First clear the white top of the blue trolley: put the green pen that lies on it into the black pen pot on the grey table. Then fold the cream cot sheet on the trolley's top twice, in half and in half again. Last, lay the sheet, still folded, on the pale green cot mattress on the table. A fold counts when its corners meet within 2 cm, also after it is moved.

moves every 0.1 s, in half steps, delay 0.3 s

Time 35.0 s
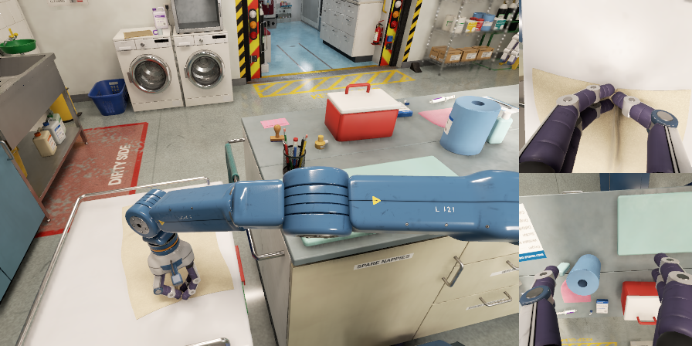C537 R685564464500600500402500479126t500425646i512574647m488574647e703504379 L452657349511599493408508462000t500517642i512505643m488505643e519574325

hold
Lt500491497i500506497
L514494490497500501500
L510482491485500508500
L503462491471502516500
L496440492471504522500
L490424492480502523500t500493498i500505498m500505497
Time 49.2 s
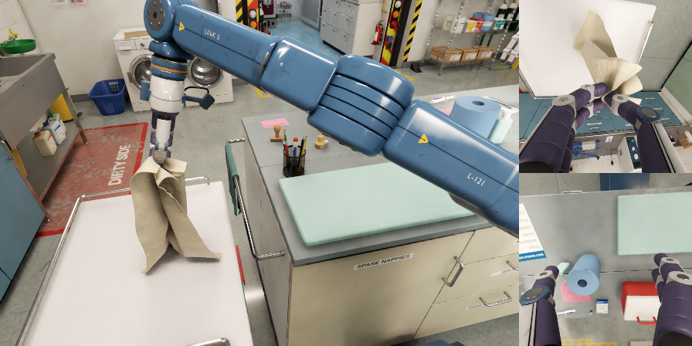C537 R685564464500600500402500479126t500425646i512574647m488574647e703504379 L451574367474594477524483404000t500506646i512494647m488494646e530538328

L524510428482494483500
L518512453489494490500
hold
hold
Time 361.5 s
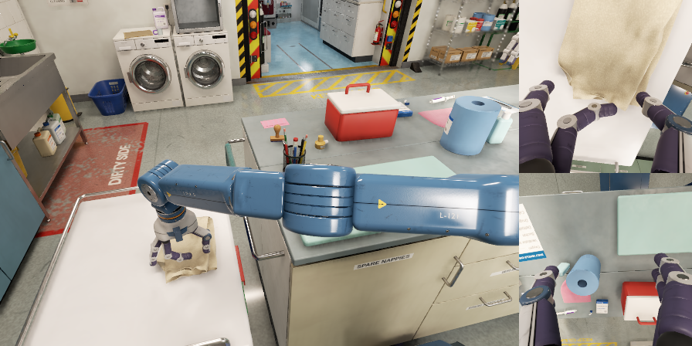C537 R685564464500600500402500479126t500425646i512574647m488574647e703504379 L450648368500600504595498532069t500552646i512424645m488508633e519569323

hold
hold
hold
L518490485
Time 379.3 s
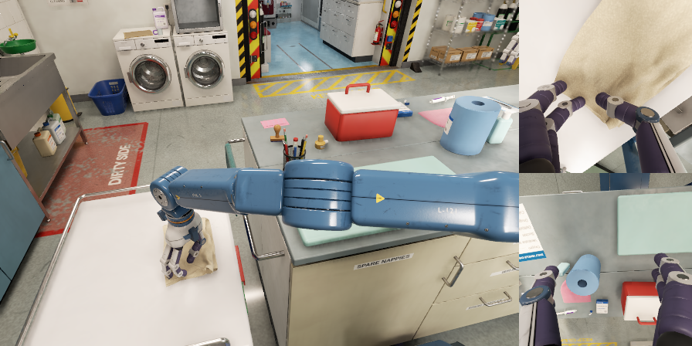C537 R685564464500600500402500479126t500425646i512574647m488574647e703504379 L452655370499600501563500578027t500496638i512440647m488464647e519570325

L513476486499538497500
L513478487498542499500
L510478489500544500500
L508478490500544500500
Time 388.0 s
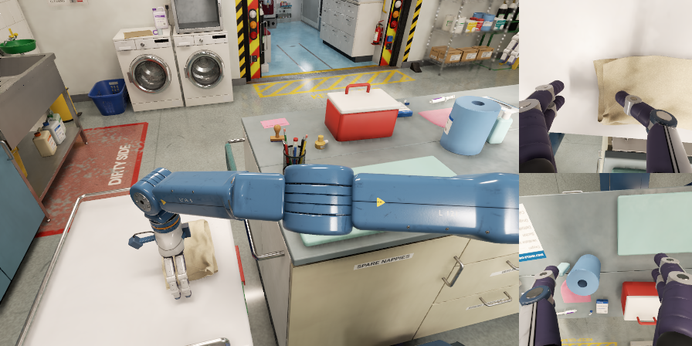C537 R685564464500600500402500479126t500425646i512574647m488574647e703504379 L449650360503600498477502597070t500522646i512436647m488434647e519571324

Li500510501m500510501
Li500508500m500508500
Li500506499m500507500
Li500505499m500507499
Li500503499m500505499
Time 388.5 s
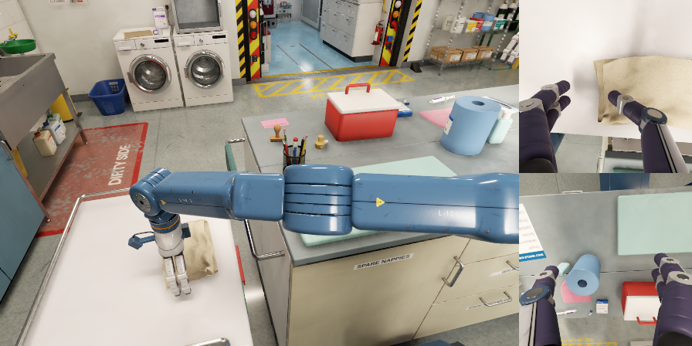C537 R685564464500600500402500479126t500425646i512574647m488574647e703504379 L449650360503600498477502597050t500511646i512445648m488443648e519571324

hold
hold
hold
L518498496502498501500
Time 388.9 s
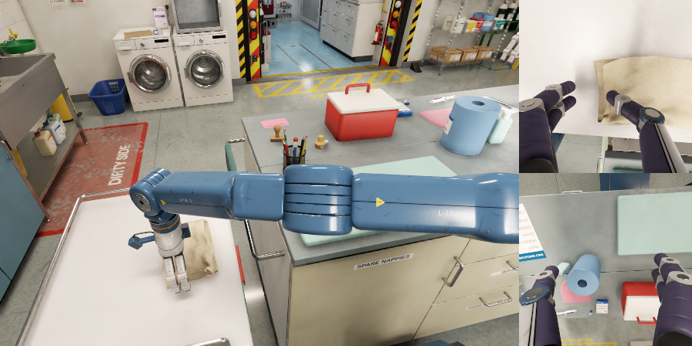C537 R685564464500600500402500479126t500425646i512574647m488574647e703504379 L449650360503600498477502597040t500510646i512452647m488452647e519571324

L520504503
L521506505502498501500
L521504505504498501500
L520498498
hold
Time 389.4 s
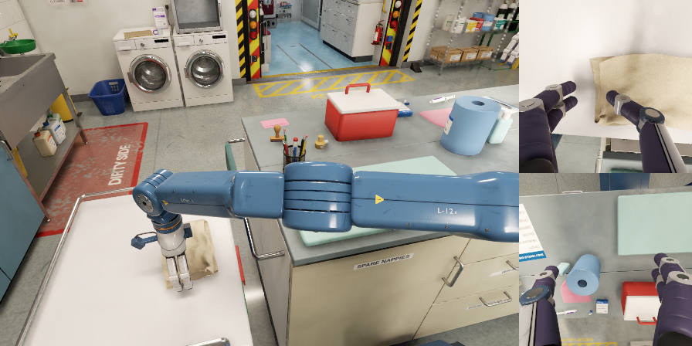C537 R685564464500600500402500479126t500425646i512574647m488574647e703504379 L449652361503600499476502597040t500510646i512452647m488453647e519570324

hold
hold
L514490490499498502500
hold
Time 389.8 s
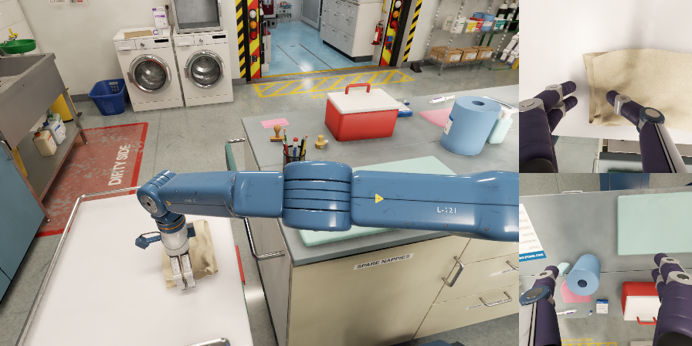C537 R685564464500600500402500479126t500425646i512574647m488574647e703504379 L450653363502600500476500597040t500510646i512452647m488453647e519570325

L511484487500502500500
L506470483500508500500
L498470482499518502500
L491480484499534502500
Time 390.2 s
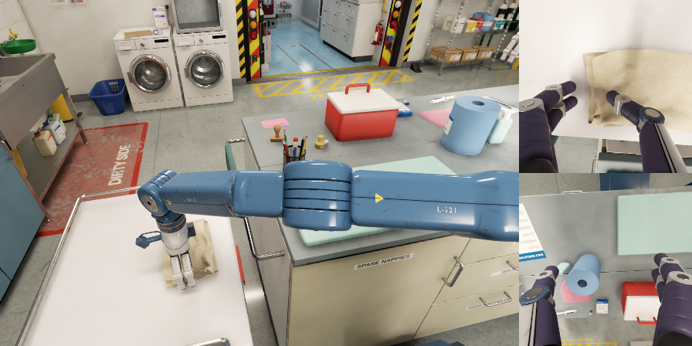C537 R685564464500600500402500479126t500425646i512574647m488574647e703504379 L450653363502600500475501597040t500510646i512452647m488453647e519570325

L489492488499544504500
L492496491499542504500
L497496490499530502500
hold
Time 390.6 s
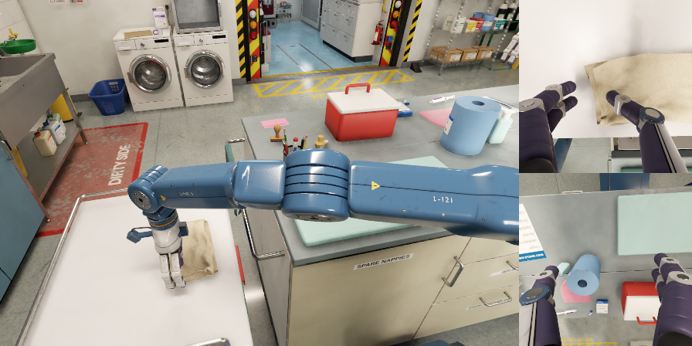C537 R685564464500600500402500479126t500425646i512574647m488574647e703504379 L446650362502600499493501600040t500510646i512452647m488453647e519570330

L513494492500504500500
hold
hold
hold
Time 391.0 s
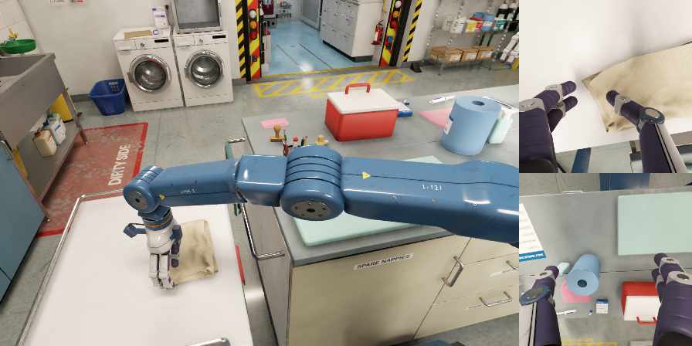C537 R685564464500600500402500479126t500425646i512574647m488574647e703504379 L443650362501600498511502599040t500510646i512452647m488453647e520574337

hold
Lt500506500i500508500m500490500
Li500516500m500492501
Li500516500m500491500
Li500514500m500492500
Li500511500m500492500
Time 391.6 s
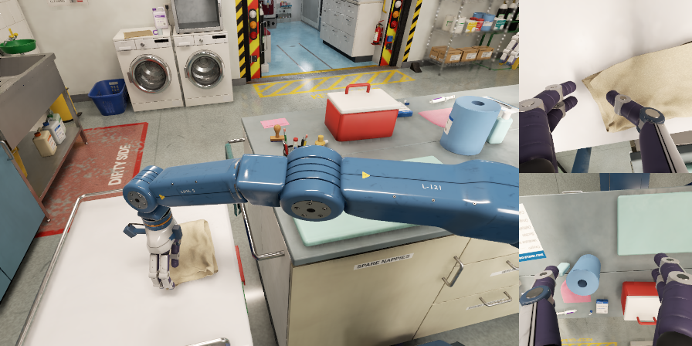C537 R685564464500600500402500479126t500425646i512574647m488574647e703504379 L443650362501600498511502599041t500510646i512453647m488451647e520574337

Lm500493500
Lm500493500
Lm500493500
Li500501500m500493499
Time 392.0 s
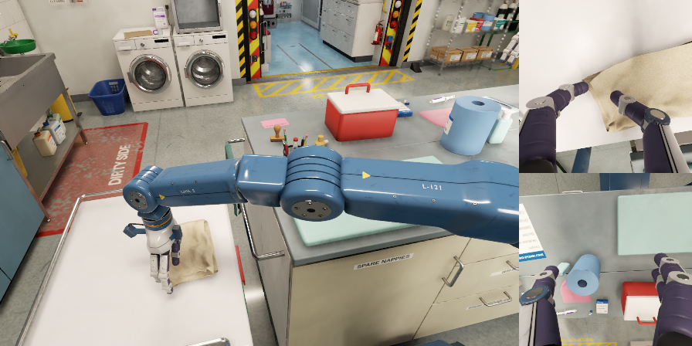C537 R685564464500600500402500479126t500425646i512574647m488574647e703504379 L443650362501600498511502599043t500515646i512471647m488440647e520574337

Lm500493499
Lm500493498
Lm500493498
Lm500494498
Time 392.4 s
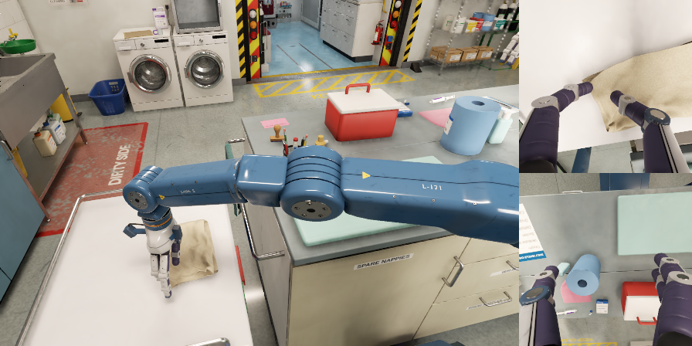C537 R685564464500600500402500479126t500425646i512574647m488574647e703504379 L443650362501600498511502599045t500515646i512475647m488431647e520574337

hold
hold
L516494495
hold
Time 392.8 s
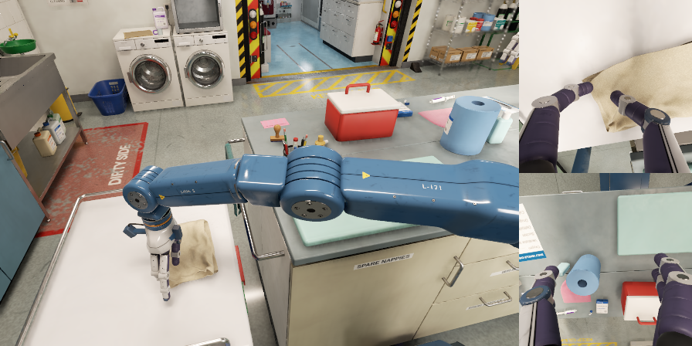C537 R685564464500600500402500479126t500425646i512574647m488574647e703504379 L443650362501600498511502599049t500515646i512475647m488422645e520574337

hold
hold
L514500490
L514506490
L513510492
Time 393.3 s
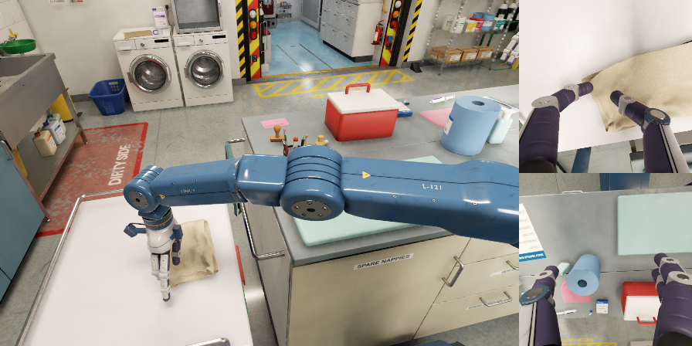C537 R685564464500600500402500479126t500425646i512574647m488574647e703504379 L444650362501600498511502599050t500515646i512475647m488421644e520574337

L513510492
L516510491
L516510491
L516508491
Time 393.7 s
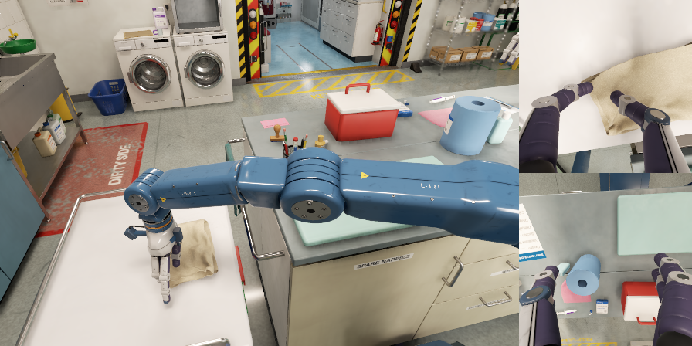C537 R685564464500600500402500479126t500425646i512574647m488574647e703504379 L443653362501600498511502599050t500515646i512475647m488421644e520576338

L515506492
hold
hold
L515500492
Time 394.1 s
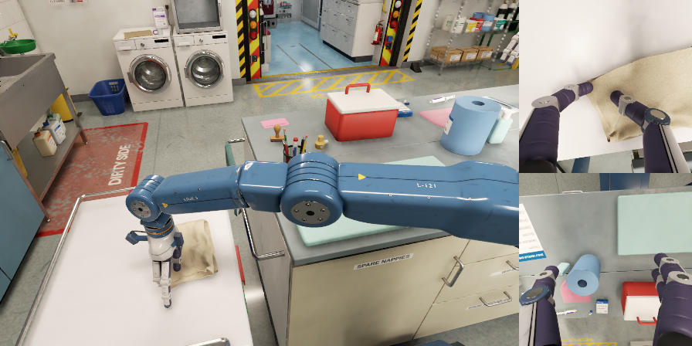C537 R685564464500600500402500479126t500425646i512574647m488574647e703504379 L443656361501600498511502599050t500515646i512475647m488421644e520580339

hold
Li500507500
hold
hold
hold
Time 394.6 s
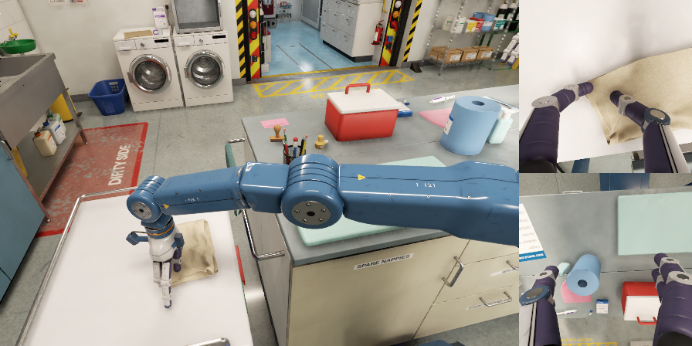C537 R685564464500600500402500479126t500425646i512574647m488574647e703504379 L443656362500600498511502599049t500515645i512475647m488421644e520580340

hold
hold
hold
hold
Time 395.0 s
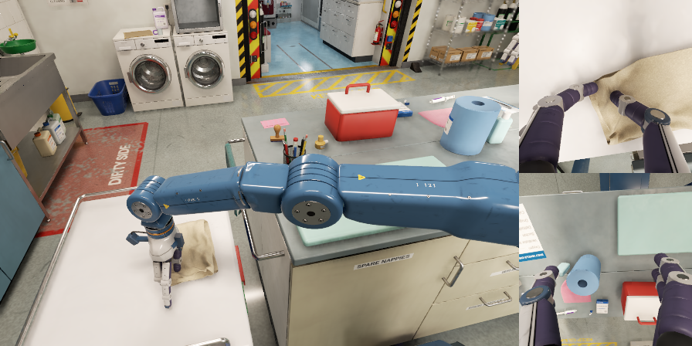C537 R685564464500600500402500479126t500425646i512574647m488574647e703504379 L443656362500600498511502599046t500515645i512482646m488421644e520580340

hold
hold
Li500492500
hold
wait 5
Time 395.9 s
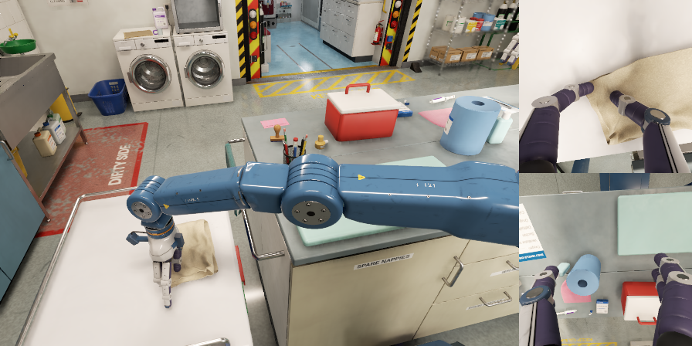C537 R685564464500600500402500479126t500425646i512574647m488574647e703504379 L443656362500600498511502599049t500515645i512476646m488421644e520580340

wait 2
L516492491
L516484491
L517476489500494500500
L520470490502488501500
L522466491502486501500
L522466491501486503500
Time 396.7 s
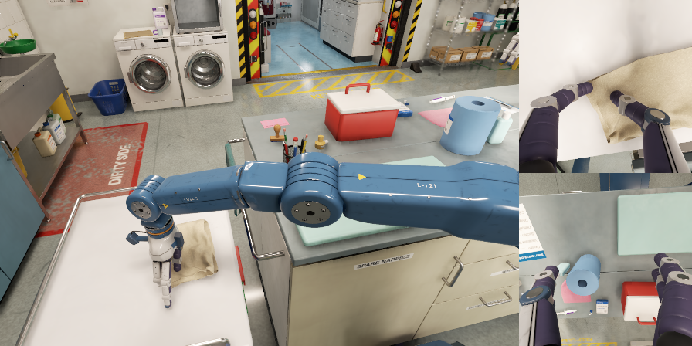C537 R685564464500600500402500479126t500425646i512574647m488574647e703504379 L443656361501600498511502599050t500515646i512475646m488421644e520579339

L520478492
L515488492500498500500
hold
hold
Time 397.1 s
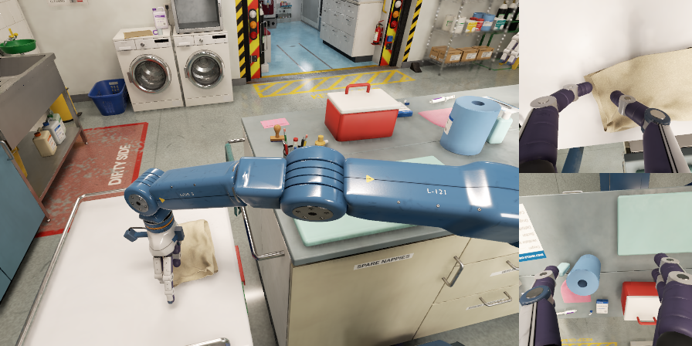C537 R685564464500600500402500479126t500425646i512574647m488574647e703504379 L445650361500600499502501600050t500515646i512474646m488421644e519572333

L515492492t500494500i500489500m500507502
Li500484501
Li500484501m500508503
Li500485500m500508502
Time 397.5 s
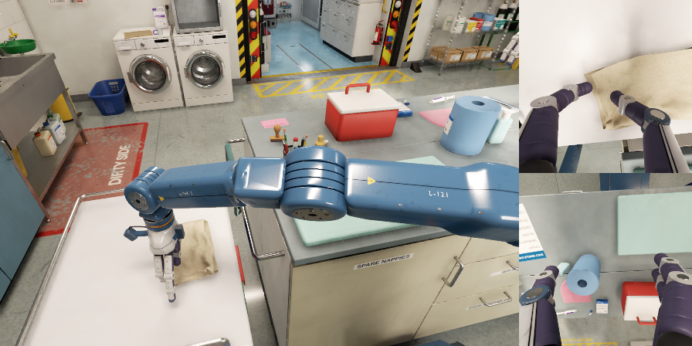C537 R685564464500600500402500479126t500425646i512574647m488574647e703504379 L445650361501600499501501600050t500515646i512474646m488421644e519571332

Lm500507501
Lm500506501
Lm500506500
Lm500506500
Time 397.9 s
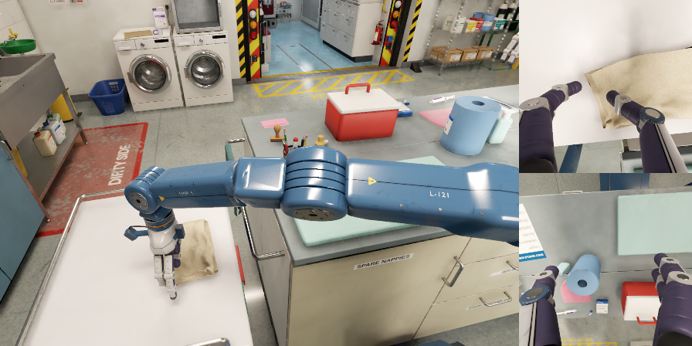C537 R685564464500600500402500479126t500425646i512574647m488574647e703504379 L445650361501600499501501600049t500509646i512456647m488431647e519571332

Lm500506500
Lm500506500
Lm500506500
Lm500506499
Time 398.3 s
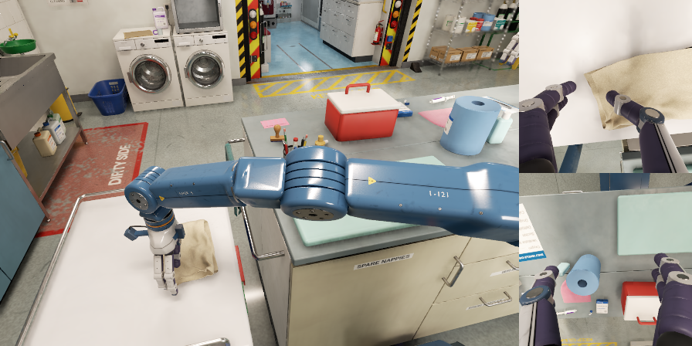C537 R685564464500600500402500479126t500425646i512574647m488574647e703504379 L445650361501600499501501600046t500509646i512452647m488440648e519571332

L516492491500496500500m500506499
L523496493500484500500
L533502496500472500500
L537504498502466501500
L537504496503468499500
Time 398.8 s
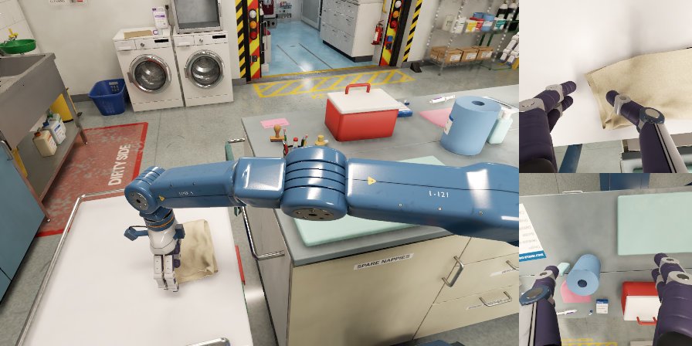C537 R685564464500600500402500479126t500425646i512574647m488574647e703504379 L445650361501600499500501600042t500509646i512452647m488447647e519571332

L530506493503476499500
L522510491502488501500
L518510489
L515508488
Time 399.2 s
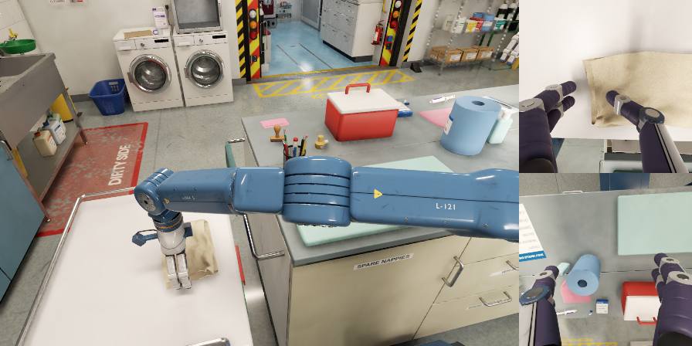C537 R685564464500600500402500479126t500425646i512574647m488574647e703504379 L449652363502600500479500598041t500509646i512452647m488449647e519570326

L513502487
hold
hold
hold
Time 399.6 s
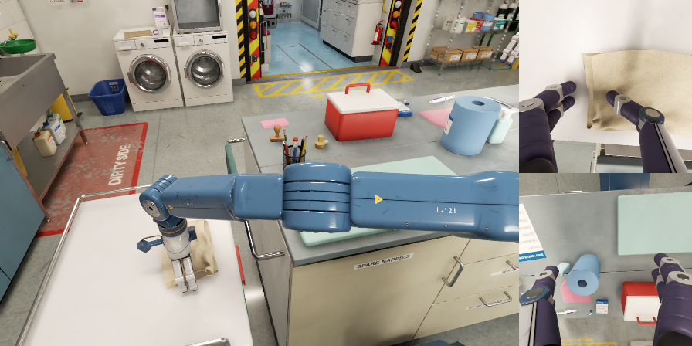C537 R685564464500600500402500479126t500425646i512574647m488574647e703504379 L450656363502600501473500596041t500509645i512452647m488449647e519571325

Li500510500m500509500
Li500516500m500518500
Li500516500
Li500514500m500515500
